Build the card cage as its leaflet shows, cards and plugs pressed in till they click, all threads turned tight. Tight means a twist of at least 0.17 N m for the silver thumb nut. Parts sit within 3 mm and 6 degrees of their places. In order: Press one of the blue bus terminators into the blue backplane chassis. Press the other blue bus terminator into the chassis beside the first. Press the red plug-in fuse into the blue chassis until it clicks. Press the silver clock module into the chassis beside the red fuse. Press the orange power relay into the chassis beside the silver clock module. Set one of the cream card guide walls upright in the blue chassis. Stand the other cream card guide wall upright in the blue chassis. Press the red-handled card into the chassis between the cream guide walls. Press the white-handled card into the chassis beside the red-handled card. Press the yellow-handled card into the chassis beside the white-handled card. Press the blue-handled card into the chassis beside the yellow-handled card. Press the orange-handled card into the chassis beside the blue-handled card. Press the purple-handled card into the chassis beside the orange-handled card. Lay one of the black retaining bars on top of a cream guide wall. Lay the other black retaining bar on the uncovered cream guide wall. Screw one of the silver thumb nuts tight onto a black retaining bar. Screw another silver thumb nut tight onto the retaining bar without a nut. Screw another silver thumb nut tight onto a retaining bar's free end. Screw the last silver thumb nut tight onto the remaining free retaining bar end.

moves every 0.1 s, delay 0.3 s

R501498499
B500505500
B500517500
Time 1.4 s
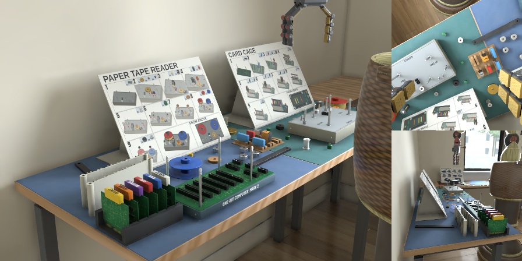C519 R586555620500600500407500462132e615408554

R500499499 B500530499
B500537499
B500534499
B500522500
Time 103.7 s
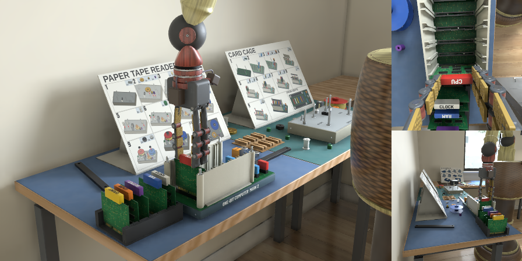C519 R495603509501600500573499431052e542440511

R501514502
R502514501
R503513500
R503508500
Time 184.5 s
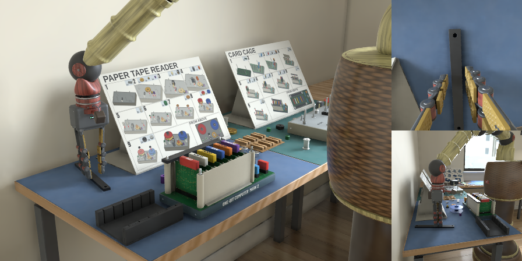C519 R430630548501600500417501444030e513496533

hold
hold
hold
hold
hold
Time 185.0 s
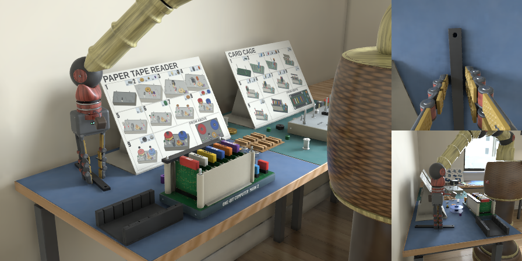C519 R430632548500600500417500444030e513498533

R502497500
hold
hold
hold
R502498500500500500470
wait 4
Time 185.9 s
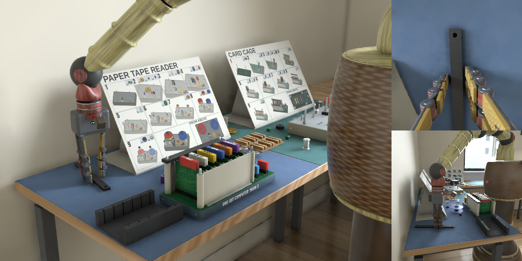C519 R430631548500600500417500444030e513498533

hold
hold
hold
hold
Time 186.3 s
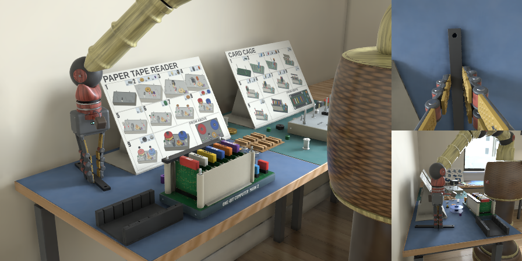C519 R430631548500600500417500444019e513498533

hold
R502495500
R502487500
R504477500500499500500
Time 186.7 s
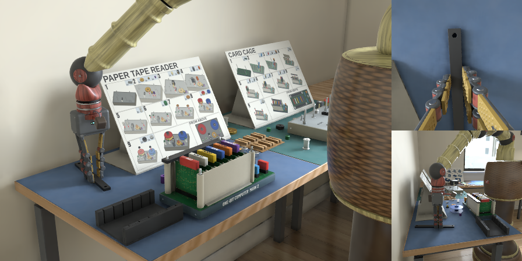C519 R430631548500600500417500444019e513498533

R513467498500493500500
R522462496500486500500
R531459493500481500500
R537459491500477499500
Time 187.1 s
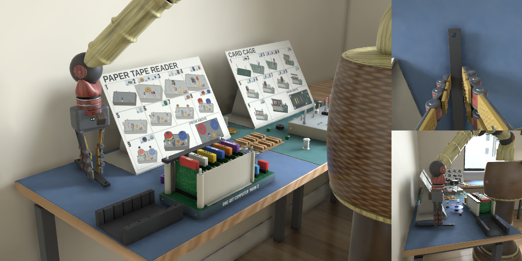C519 R430626548500600500418500443018e514489532

R541462490500475499500
R543465490500474499500
R546470489500473499500
R547473487500472498500
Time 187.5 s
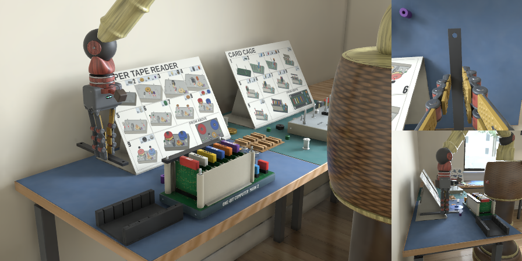C519 R443610545499600500438500422018e521464531

R548479485500472498500
R548483484500472499500
R550488483500472499500
R550490482500472499500
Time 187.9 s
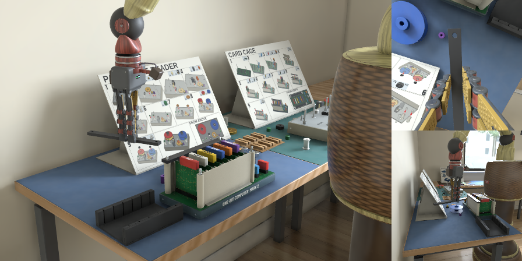C519 R462598540499600500472500404018e531445528

R551493482500472499500
R551495481500472499500
R551496481500473499500
R551496480500473499500
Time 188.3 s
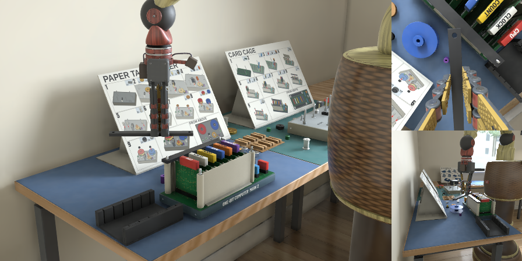C519 R479594534499600500507500400018e538436525

R552496480500474499500
R551496480500476500500
R547499482500479500500
R542504485500483499500
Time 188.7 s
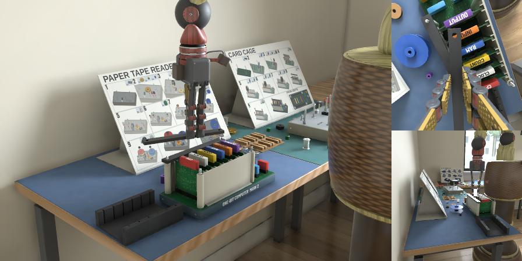C519 R500593526499600500546501411018e546428521

R527512490499490499500
R512515496
R504511500
R501503500
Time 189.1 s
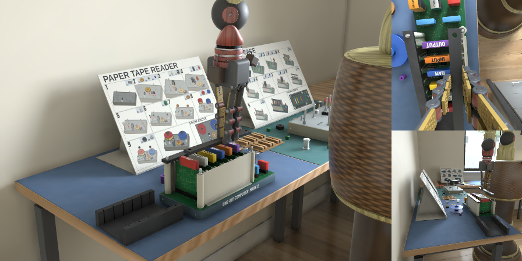C519 R521594517499600501572501431018e552425516

hold
hold
R502502500
R501506501
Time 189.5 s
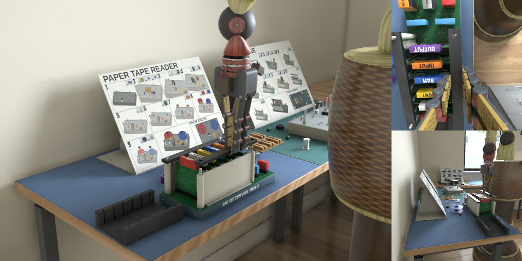C519 R522598517500600500573500431018e550427516

R501508501
R501506500
R502506500
R502507500501500500500
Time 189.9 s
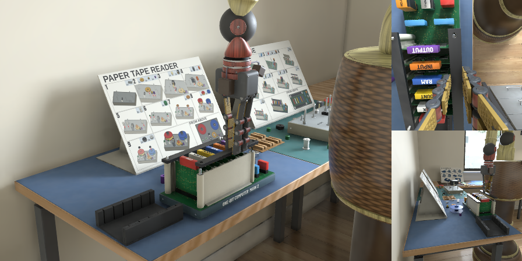C519 R522600517500600500573500431018e548429516

R502507500
R501506500500500500500
hold
R502499500
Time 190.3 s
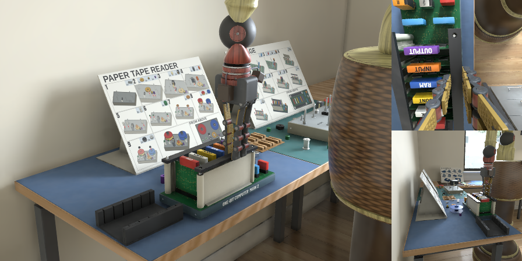C519 R522603517500600500572500431018e546432516

hold
hold
R501499500500500500510
R501499500500500500506
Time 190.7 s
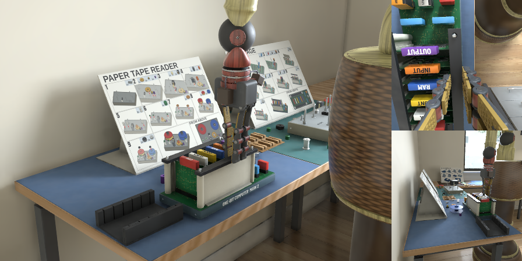C519 R522604517500600500572500431018e546433516

hold
hold
hold
hold
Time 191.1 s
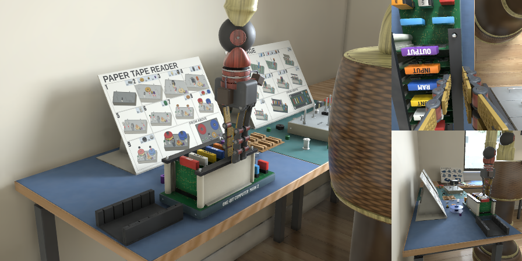C519 R522604517500600500573500431020e546433516

hold
hold
R502497500
R502489500
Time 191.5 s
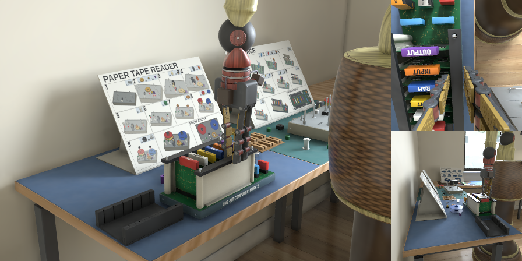C519 R522604517500600500572500431025e546433516

R502480502
R503473511
R507474522500500500509
R508482537500501500500
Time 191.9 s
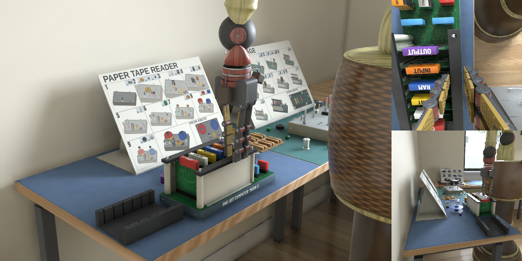C519 R522601517500600500573500431025e548429516

R511493547
R511500552500502500500
R511502553
R512503553
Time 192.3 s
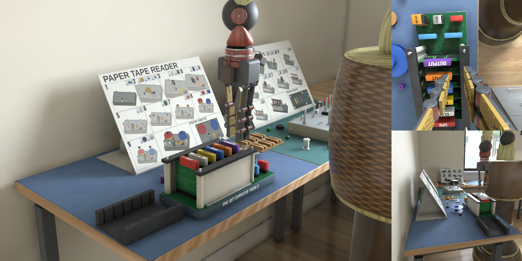C519 R525594530500600500572500431025e554424525

R512504552501501500500
R511507552501502500500
R511509552
R510511552501501500500
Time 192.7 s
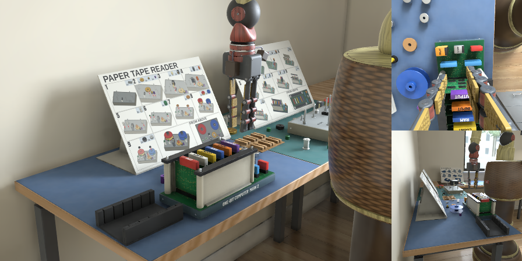C519 R529595552500600499571500429034e558425541

R510514550501501500500
R509518545
R508520536501501500500
R505521521
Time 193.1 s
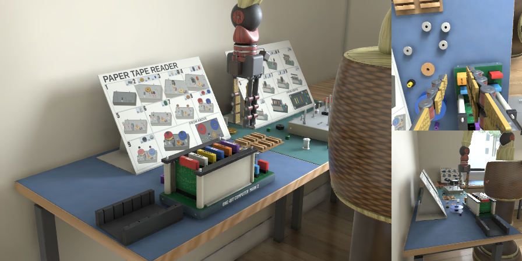C519 R533599571499600499570499428034e560429552

R502520508
R501512500
R501504499
R501499499501500500500
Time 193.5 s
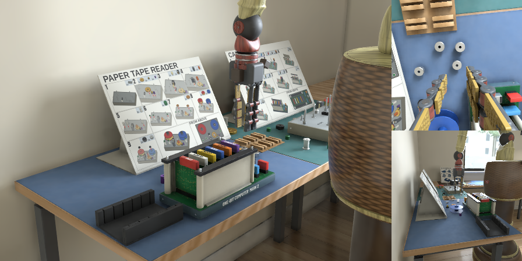C519 R535609584500600499569499427034e559439565

hold
hold
R501508500
R501518500
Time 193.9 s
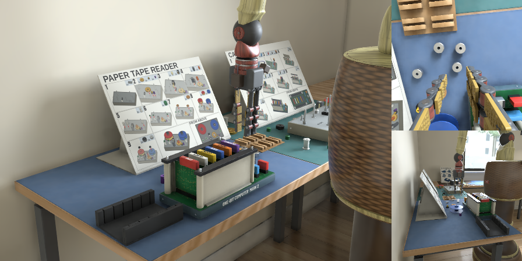C519 R535610583500600500569500428034e558440565

R501527499
R500529499
R501526499
R501521499
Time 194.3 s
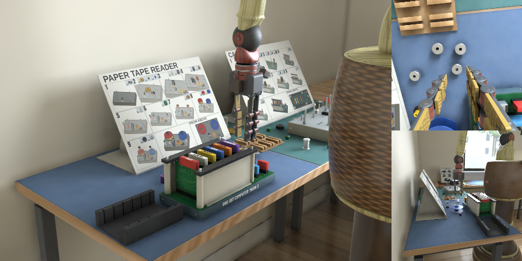C519 R535617583500600500569500428034e555446567

R501516500
R502512500
R501506500
hold
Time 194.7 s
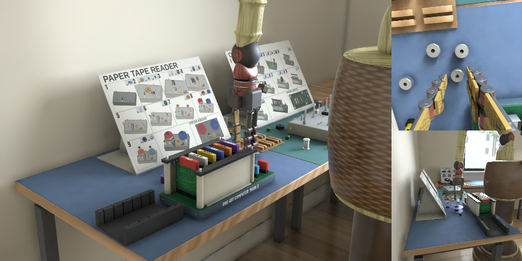C519 R535627583500600500569500428034e552455569

hold
hold
R501498500500501500466
hold
R501499500500500500500
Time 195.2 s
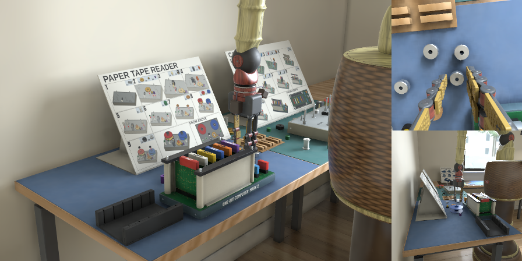C519 R535629583500600500569500428034e551457570

hold
hold
hold
hold
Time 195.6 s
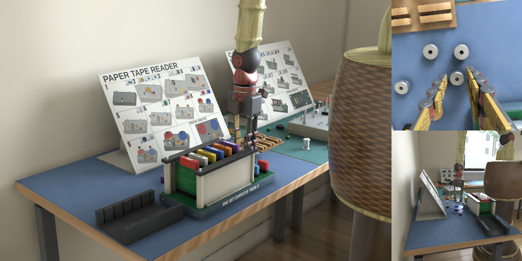C519 R535629583500600500569500427033e551457570

hold
hold
hold
hold
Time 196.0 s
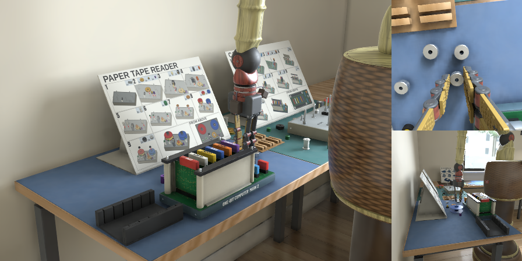C519 R535629583500600500569500427023e551457570

hold
R501493500500499500500
R501483499500497500500
R498472495500489500500
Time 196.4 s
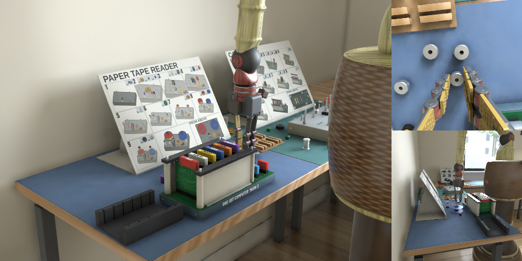C519 R535629583500600500569500427022e551457570

R494464488500476500500
R490462481500466500500
R488465478500462500500
R488469477500460500500
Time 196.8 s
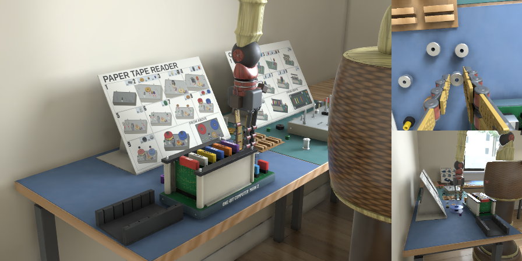C519 R534622581500600500576500435022e553448565

R488470477499460500500
R489471477499460499500
R489471477500461500500
R488473474500461500500
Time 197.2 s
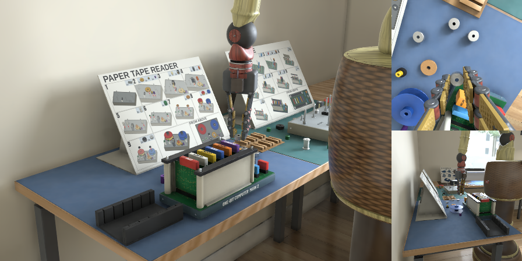C519 R529608572500600501599500485022e555436555

R486476471499460500500
R483481468499461500500
R481486467499463500500
R484495472500470500500
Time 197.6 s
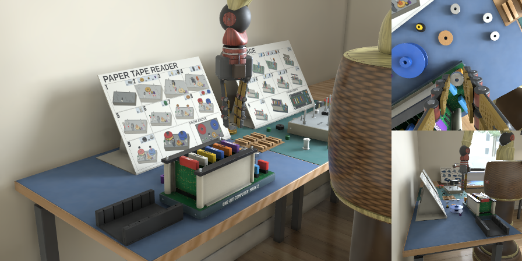C519 R524597562500600501591500541022e556428544

R491508483499483500500
R497513494499493501500
R500508500
hold
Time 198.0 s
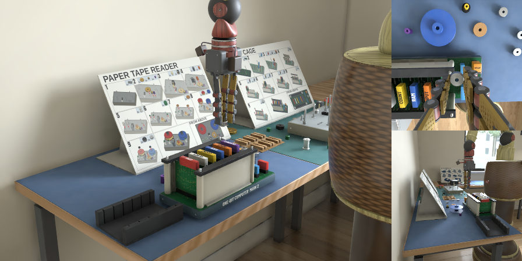C519 R516593549501600501562499579022e553427536

R502498500500501500500
hold
hold
R500502499
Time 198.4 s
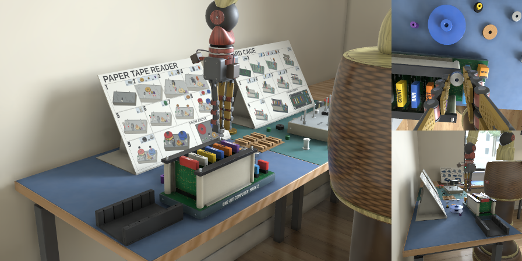C519 R515596549500600500559500581022e552429537

R500505499
R501507499
R501506500500504500500
R502503500500523500500
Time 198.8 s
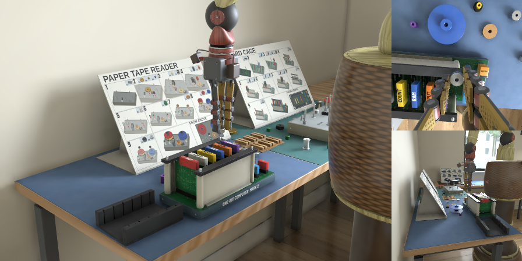C519 R515597548500600500560500580022e551430537

R502500500500544500500
R502500500500555500500
R502500500500557500500
R502500500500558500500
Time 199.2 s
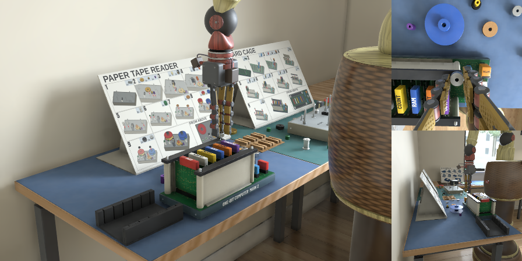C519 R515599549500600500575500566022e550431537

R502500500500558500500
R502500500500558501500
R502500500500558501500
R502500500500558500500
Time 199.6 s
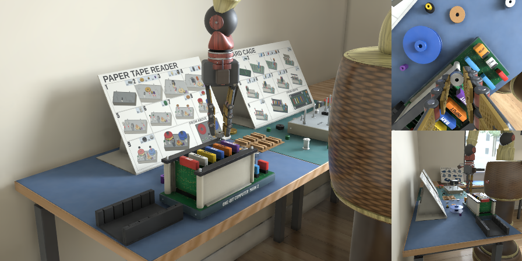C519 R515599549500600500600500490022e550432537

R502500500500557500500
R503500499500557501500
R503500499500558501500
R502500499500558501500
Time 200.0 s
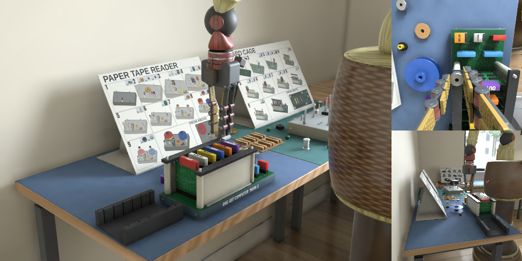C519 R515599549501600500560500420022e550432537

R502500499500558500500
R502500499499558500500
R502500499499558501500
R502500499500557501500
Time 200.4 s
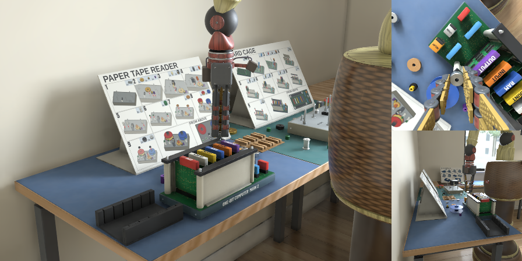C519 R515599549500600501483501402022e550432537

R502500499500557500500
R502500499499558500500
R502500499499558501500
R502500499499558501500
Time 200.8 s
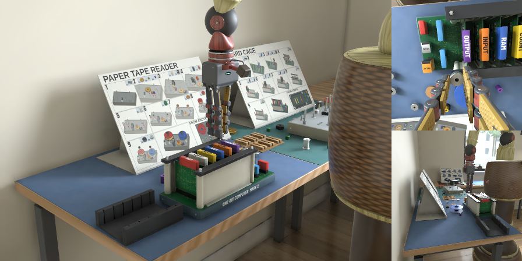C519 R515600549500600501416501446022e550432536

R502500499500558501500
R502500499500558501500
R501500499500557501500
R501500499499557501500
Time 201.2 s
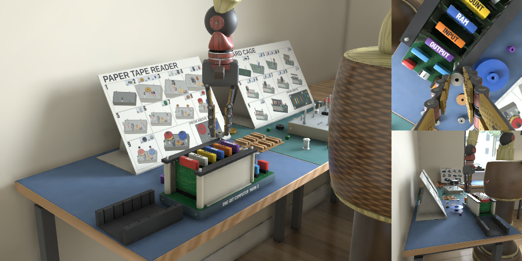C519 R515600549500600500403500525022e550432536

R501500499500558501500
R501500499500558501500
R501500500500554501500
R502500500500535501500
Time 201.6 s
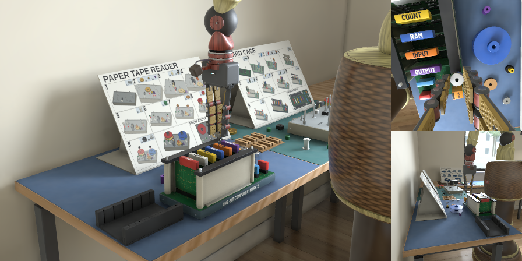C519 R515600549500600500443500583022e550432537

R502500500500514500500
hold
hold
R502500500500500500510
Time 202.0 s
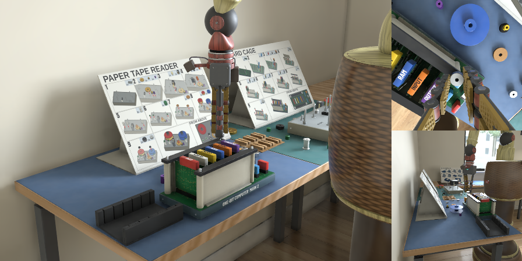C519 R515600549500600500512500599022e550432536

R502500500500500500508
hold
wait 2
R501498500
R501498500500496500500
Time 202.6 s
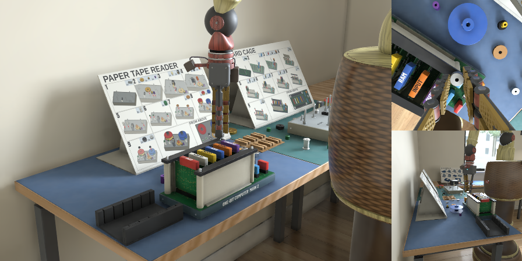C519 R515600549500600500513500599025e550432537

R501498500500478500500
R502498500500459500500
R502498500500448500500
R502498500500446500500
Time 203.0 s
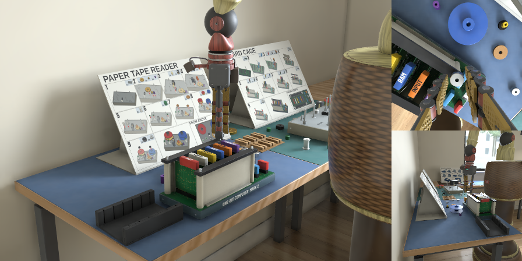C519 R515600549501600500508500600030e550432536

R501498500500445500500
R501498500500446500500
R501499500500446500500
R502499500500446500500
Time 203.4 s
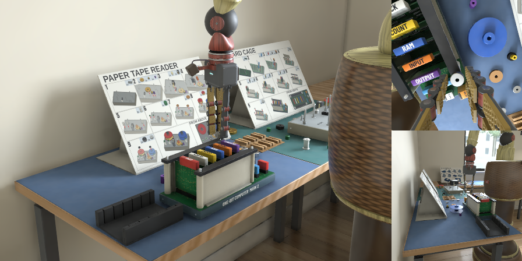C519 R515600548500600501447500585030e550432536

R502498500500445500500
R501498500500445500500
R501498500500446500500
R501499500500446500500
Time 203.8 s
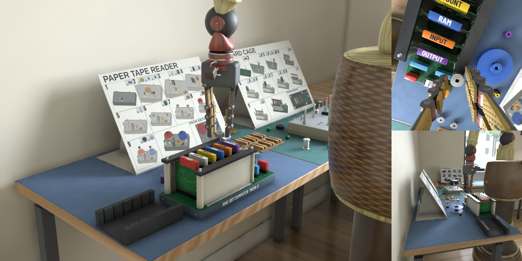C519 R515600548500600500401500513030e550432536

R502498501500446500500
R502498501500446500500
R501498501500446500500
R501499500500445500500
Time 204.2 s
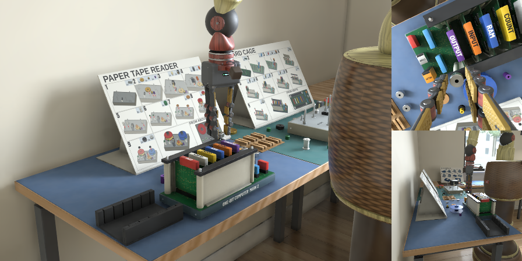C519 R515600548500600500421500439030e550432537

R501499500501445500500
R502498500501446500500
R501498500500446500500
R501498500500446500500
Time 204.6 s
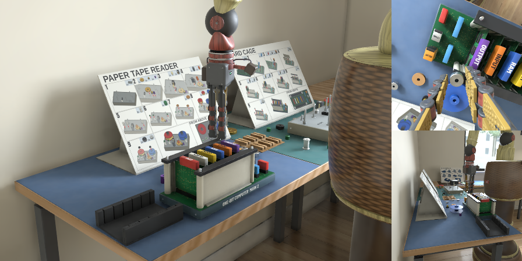C519 R515600548500600500487500401030e550432537

R501498501500446500500
R501498500500446500500
R501498500500446500500
R501499500501445500500
